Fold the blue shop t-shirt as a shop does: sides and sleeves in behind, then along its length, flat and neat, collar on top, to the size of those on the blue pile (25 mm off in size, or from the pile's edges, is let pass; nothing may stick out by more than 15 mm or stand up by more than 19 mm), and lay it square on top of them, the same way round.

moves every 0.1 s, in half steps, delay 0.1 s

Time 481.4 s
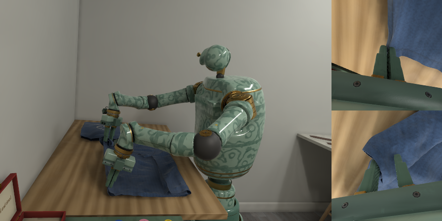C511 R437611565490598485553518583027e484566632 L460622470471595493594530519003e540562441

R491530492527502487500
R493532492529500486500
R495530491527500487500
R496530493525502488500
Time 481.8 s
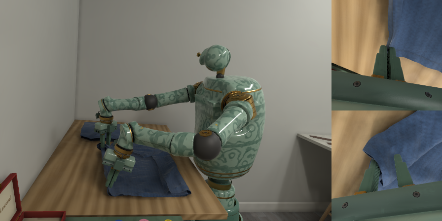C511 R434619563503600507555493583027e483563614 L460622470471595493594530519003e540562441

R497524495520502491500
R500518496514500492500
R503510494510500497500e531470401
R513504486506500499500e525484439
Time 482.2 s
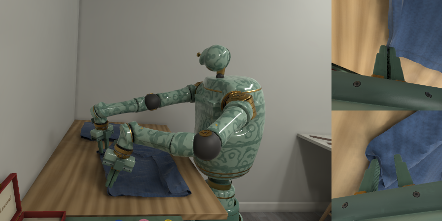C511 R434624561511597520554478581027e487559592 L460622470471596493594530519003e540562441

R518496476e510496473
R521490465502500499500e511494480
R521478460e510490478
R515466466e504490495
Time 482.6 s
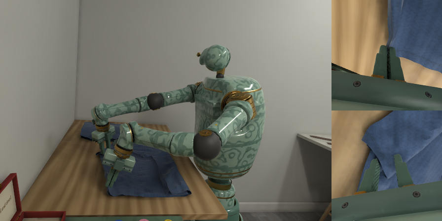C511 R438622555511597522554475581027e491556583 L460622470471596493594530519003e540562441

R508456477e497488506
R502456492e493486508
R499464498
R498480501
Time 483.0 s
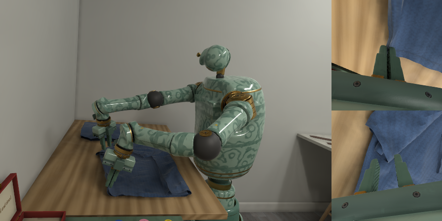C511 R439614551511597522554476581027e491553582 L460622470471595493594530519003e540562440

hold
hold
R490500506493504504509
R478500513487510510500
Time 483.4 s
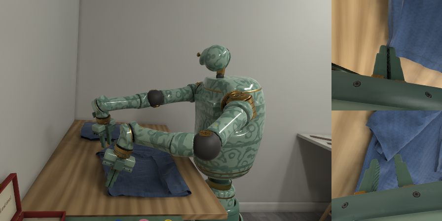C511 R439612551511597522554475581027e491552582 L460622470471596493594530519003e540562441

R469502523482512513500
R466504525479514515500
R466508525477514516500
R468512525477514516500
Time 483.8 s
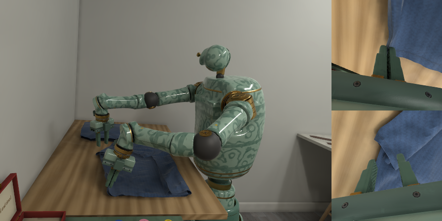C511 R432613555502600507563493577036e485557598 L460622470471595493594530519003e540562441

R472514523480512514500
R477512520484510512500
R488508512490506506500
hold
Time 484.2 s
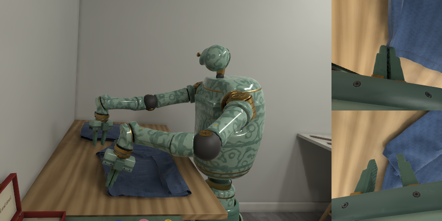C511 R426616560493600494569509571036e483563612 L460622470471596493594530519003e540562440

hold
R500498500
hold
hold
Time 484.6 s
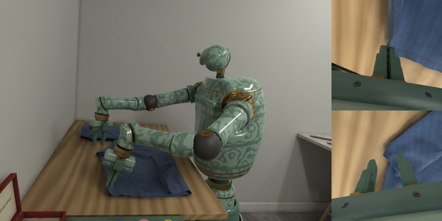C511 R426616560493599493570510571036e483564613 L460622470471595493594530519003e540562441

R500506500502508499488
R500514500501516497500
R500522500502522496500
R500524500504526495500
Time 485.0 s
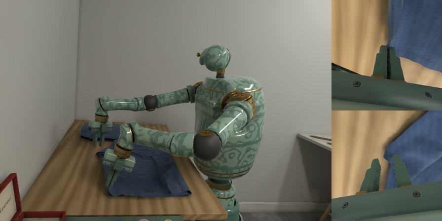C511 R425618560494600494575509565024e483564612 L460622470471595493594530519003e540562441

R498526501504528495500
R498526501502528496500
R500526500504528495500
R500524500504526495500
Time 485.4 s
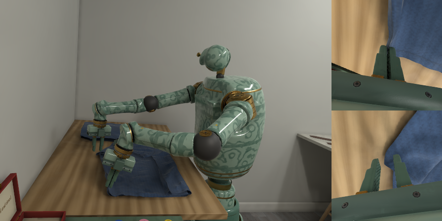C511 R425624560497600498587504549024e484564606 L460622470471595493594530519003e540562441

R499520498502522496500
R500516500501520497500
R500508500
R500502500
